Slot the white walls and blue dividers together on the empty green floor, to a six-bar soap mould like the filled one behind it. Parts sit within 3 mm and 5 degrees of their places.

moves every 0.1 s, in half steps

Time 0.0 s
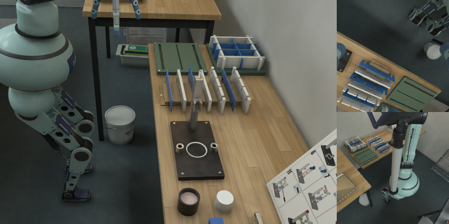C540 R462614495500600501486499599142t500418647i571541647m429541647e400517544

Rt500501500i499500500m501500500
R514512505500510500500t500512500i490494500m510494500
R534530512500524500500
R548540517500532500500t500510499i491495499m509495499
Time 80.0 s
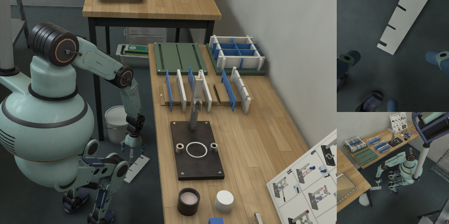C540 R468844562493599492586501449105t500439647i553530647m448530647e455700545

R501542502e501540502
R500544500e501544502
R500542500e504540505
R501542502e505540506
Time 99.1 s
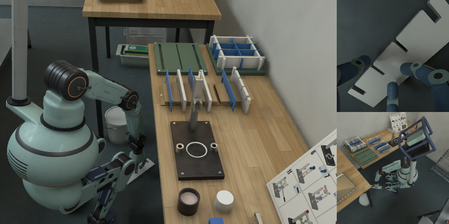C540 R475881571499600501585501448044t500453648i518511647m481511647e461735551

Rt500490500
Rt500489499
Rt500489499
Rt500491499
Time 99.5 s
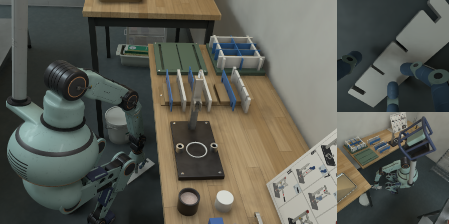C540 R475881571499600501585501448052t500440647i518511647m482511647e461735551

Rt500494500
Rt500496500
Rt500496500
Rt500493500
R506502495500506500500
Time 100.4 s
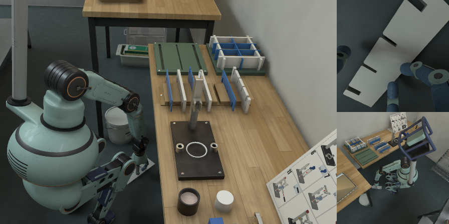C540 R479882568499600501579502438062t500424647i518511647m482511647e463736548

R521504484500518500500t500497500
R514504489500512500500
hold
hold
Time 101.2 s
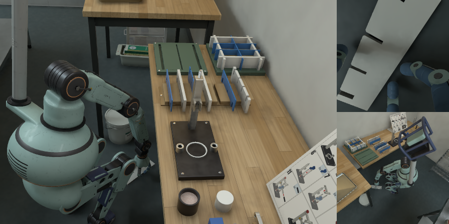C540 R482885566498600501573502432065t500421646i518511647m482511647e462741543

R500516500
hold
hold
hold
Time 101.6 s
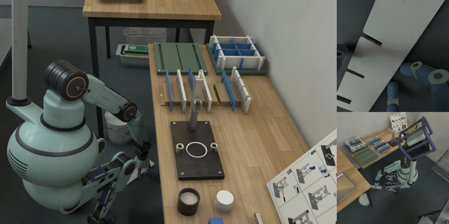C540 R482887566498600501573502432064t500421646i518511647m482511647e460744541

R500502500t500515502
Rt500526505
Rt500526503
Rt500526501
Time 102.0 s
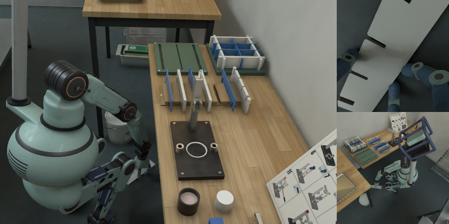C540 R482887566498600502573502432056t500437650i518513647m482513647e460744541

Rt500526500i500497500m499496500
Rt500526499i501492500m499492500
Rt500527499i501487499m499487500
Rt500527498i499486498m500487499
hold
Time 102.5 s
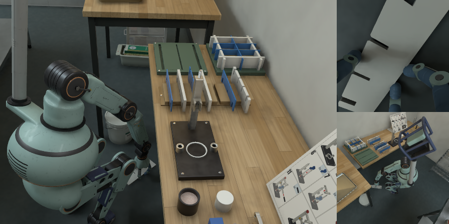C540 R482887566498600501573502432055t500441650i518516648m482515648e460744541

hold
R499500498
R499498498
R499494498
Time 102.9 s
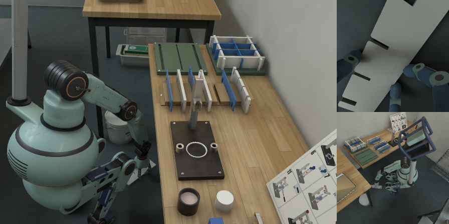C540 R482886566498600501573502432056t500441649i518516648m481516648e460743542

R500490500
R501486502
R501484502
R500478500i498487497
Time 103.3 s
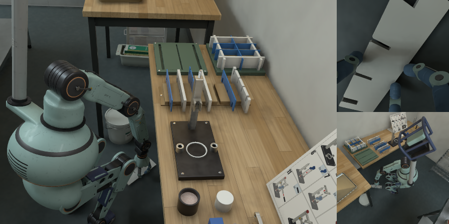C540 R482883566499600502573502432055t500443649i519516648m481516649e463739545

R500472500i498489497m501488498
R502480499i498490497
Ri499490498
R500498500t500522499i499490498m502488498
Ri499490498
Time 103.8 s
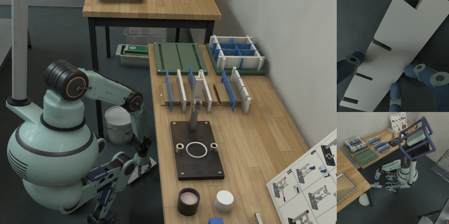C540 R482880566499600502573502432056t500445649i518518648m480517649e466734548

R498496501
R497484502
R494470505499500498500
R490458507499496498500
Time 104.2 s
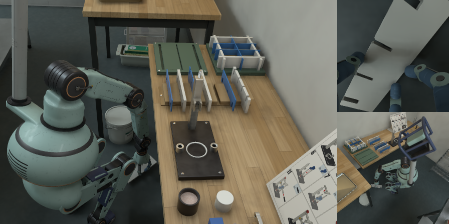C540 R481877566499600501573502432056t500445650i518519648m480518650e467730551

R489452508499490498500
R487450512497478500500
R482454516497464500500
R477456520500458500500
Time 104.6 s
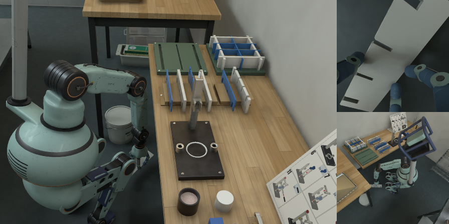C540 R478866569500600500583500445056t500445650i518519648m480518650e469718558

R472462523500458500500
R472470526500462503500
R470478527500464503500
R469482528498462501500
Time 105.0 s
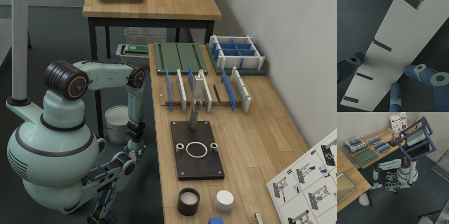C540 R472859574499600500596501472056t500445650i518519648m480518650e467711564

R466486531500460500500
R467488530500460500500
R472492526499460498500
R482496516499470498500
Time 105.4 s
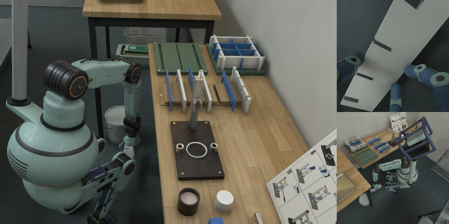C540 R466857580498600500600502502056t500445650i518519648m480518650e462709568

R489498506500486497500
hold
hold
hold
hold
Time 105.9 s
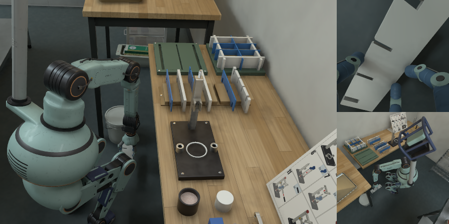C540 R465857581498600500600502508056t500445650i518519648m480518650e461708569

hold
R502498499
hold
hold
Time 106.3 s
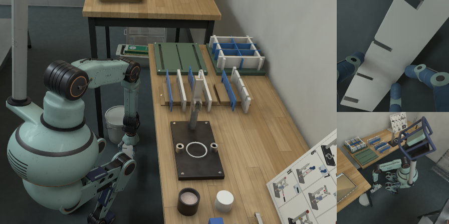C540 R465857581498600500600501508056t500445650i518519648m480518650e462708569

hold
R500498500
R500490500e497492500
R500480500e494480499
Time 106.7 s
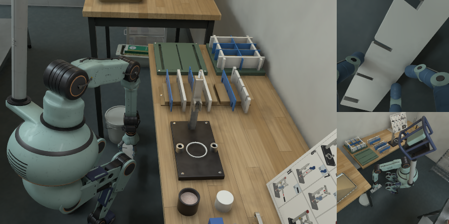C540 R465855581500600500600500508056t500445650i518519648m480518650e461708569

R500472500e496472498
R500464500e496464495
R502454499e495454494
R502444499e495446494
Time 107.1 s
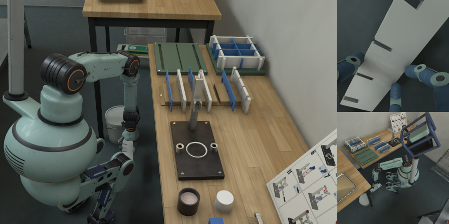C540 R465846581500600500600500508056t500445650i518519648m480518650e461700568

R500446500e495446494
R501452502499500498500e492454493
R500458500e491460492
R500460500e493462490
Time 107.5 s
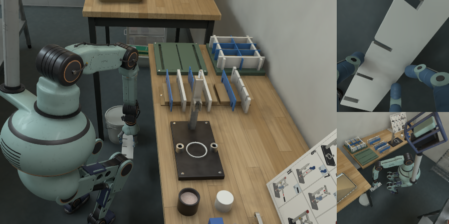C540 R465836581500600500600500508056t500445650i518519648m480518650e459689566

R500458500e496460491
R500456500e497458492
R501456502e496456495
R500460500e496460495
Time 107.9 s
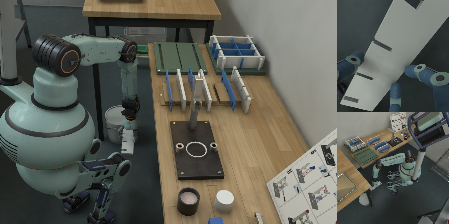C540 R466827581500600500600500508056t500445650i518519648m480518650e458680565

R500462500e496462495
R500460500e498460497
R500460500e499460498
R500462500e499462498
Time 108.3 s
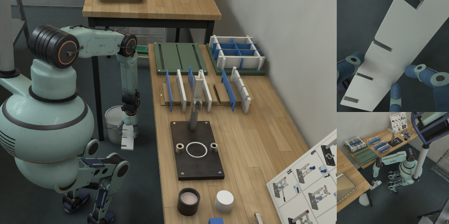C540 R466818581500600500600500508056t500445650i518519648m480518650e458672564

R500460500e500460500
R500458500e501456502
R500462500e501460502
R501462502e501460502
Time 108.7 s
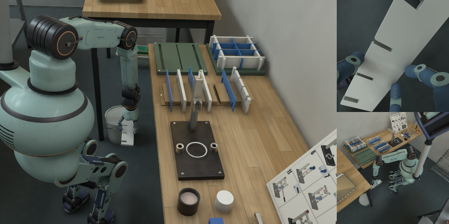C540 R466810581500600500600500508056t500445650i518519648m480518650e458663564

R500458500e502456503
R500456500e504454505
R500460500e504460505
R498464501e502462503
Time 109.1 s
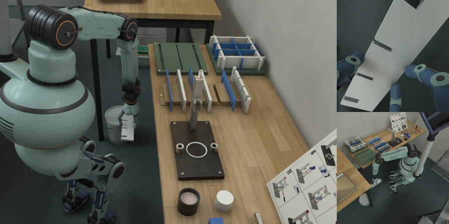C540 R466801581500600500600500508056t500445650i518519648m480518650e458654565

R498460501e502458506
R500460500e505458506
R499466498e504464505
R498476497e502474503
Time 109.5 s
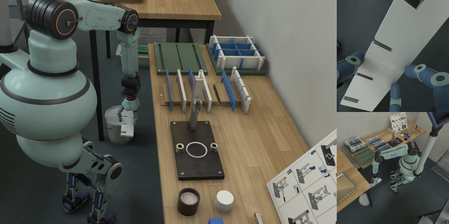C540 R466793581500600500600500508056t500445650i518519648m480518650e459646567

R499484498e501484502
R495498494
hold
hold
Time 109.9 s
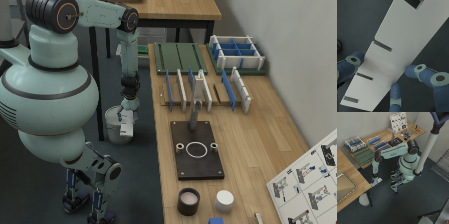C540 R465793580500600500600500508056t500445650i518519648m480518650e459645567

hold
hold
R500464500498500501500
R500428500497500502500
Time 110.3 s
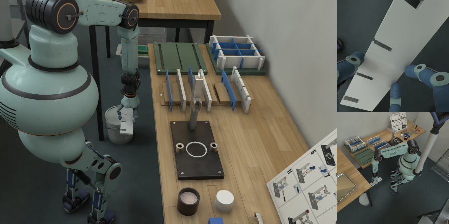C540 R465787580500600499600500508056t500445650i518519648m480518650e459642568

R501406502497500502500
R500402500495500504500
R500400500495500504500
R499400498495500504500
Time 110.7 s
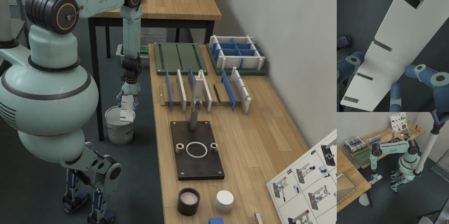C540 R465767580498600497600503508056t500445650i518519648m480518650e462621572

R499402498495500504500
R500402500495500504500
R500402500495500504500
R500402500495500504500
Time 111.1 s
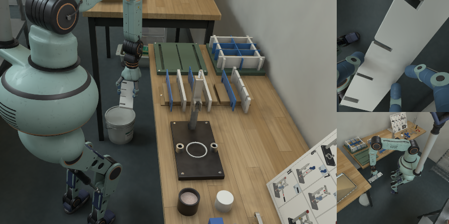C540 R465745580495600494600505508056t500445650i518519648m480518650e462600572

R500404500495500504500
R500404500
R500402500
R500402500
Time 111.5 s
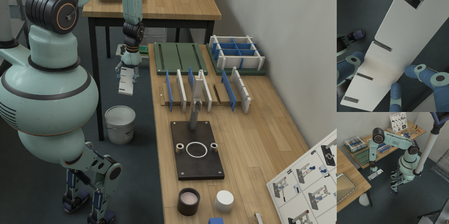C540 R465724580494600492599506508056t500446650i518519648m480518650e460580568

R500402500
R500404500
R500404500
R500404500
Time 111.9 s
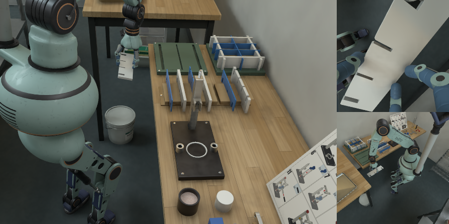C540 R464703579494600493599507508056t500446650i518519648m480518650e456561560

R500402500
R500404500
R500404500
R500402500
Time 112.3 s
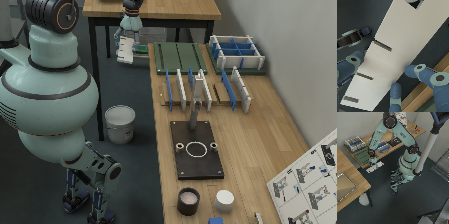C540 R464682579494600493599507508056t500446650i518519648m480518650e450545550

R499404498
R500404500
R500414500
R500430500
